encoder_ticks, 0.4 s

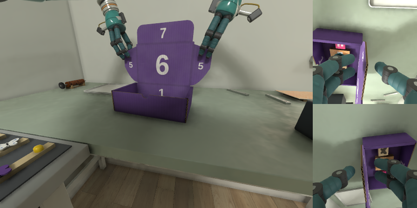R joints 119 38 -70 56 107 -86 -127, 626 -3 982, -1 34 -94, -99 10 5, 30, tips 0 -24 145, 12 22 146, -12 23 147. L joints 102 60 -47 53 96 -101 -160, 645 288 980, 3 -34 -94, 100 2 2, 30, tips 0 24 146, 12 -23 146, -12 -23 147. Torso joints 396. Base. Head 17 21. Camera 186 27 961, 90 27 -35, 29 -96 0
3401,2477,1256,2690,3267,1068,598,30,0,-24,145,12,22,146,-12,23,147,3214,2734,1513,2655,3143,898,229,30,0,24,146,12,-23,146,-12,-23,147,396,0,0,2048,2242,2282

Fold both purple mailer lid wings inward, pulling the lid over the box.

3401,2477,1256,2690,3267,1068,598,21,0,-20,145,12,19,146,-12,18,146,3215,2733,1513,2653,3142,898,229,20,0,20,146,12,-19,146,-12,-18,147,396,0,0,2048,2242,2282
